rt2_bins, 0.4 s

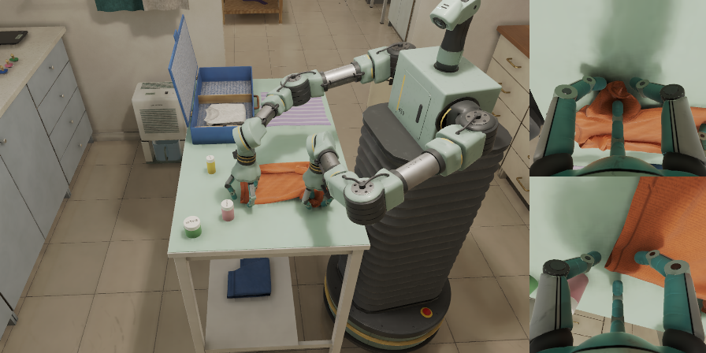R 625 -27 862, 7 6 -100, -95 31 -4, 55, tips 0 -36 147, 31 18 146, -30 17 147. L 403 44 861, -1 -4 -100, 85 53 -3, 39, tips 0 28 147, 24 -14 147, -24 -14 146. Base. Camera 777 989 1855, -16 -73 -66, -98 22 -1

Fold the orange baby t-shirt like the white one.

0 128 128 127 128 128 128 156 128 128 128 128 127 129 128 128 128 128 128 128 128 128 128 184 128 128 128 128 128 128 128 128 128 128 128 128
